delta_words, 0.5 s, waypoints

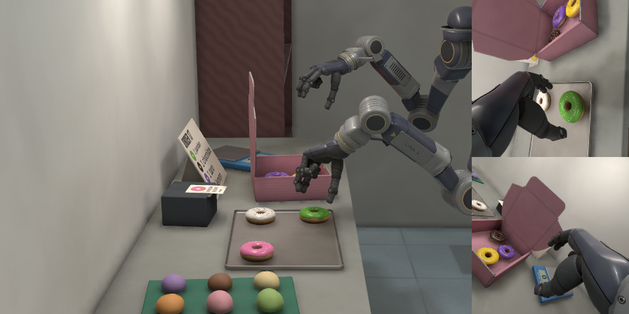R 218 408 2138, -41 89 -20, -80 -46 -39, 80, tips 15 -1 124, 24 94 126, 6 94 125, -10 40 66, -21 39 59. L 173 544 1690, -32 93 -21, 61 3 -79, 81, tips 15 1 124, 24 -95 126, 6 -95 125, -10 -40 66, -21 -39 59. Base. Camera 618, -1 26 97, 100 2 0

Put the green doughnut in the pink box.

R right 0 open 1t500500500i500500500m501500500r500500500l500500500 L left 1 down 49 away 2 tipaway 0 close 19t500488500i500511500m500513500r500500500l500500500 B500500500
